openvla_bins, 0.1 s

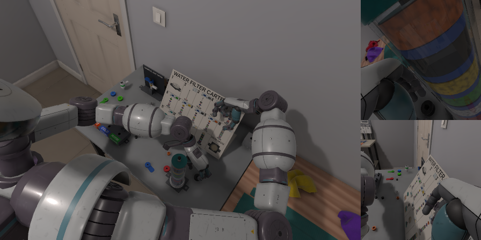R 179 6 1023, -46 68 57, -45 -73 51, 39, tips 22 17 145, 22 98 146, 9 54 93. L 74 246 1077, -1 62 79, -73 -54 42, 45, tips 21 -25 153, 33 -91 154, 9 -90 154. Base. Camera 1063, 4 -59 -81

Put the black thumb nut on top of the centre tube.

128 128 128 128 128 128 84 128 128 128 128 128 128 128 128 128 130 130 128 128 128 128 96 128 128 128 128 128 128 128 128 128 128 128 128
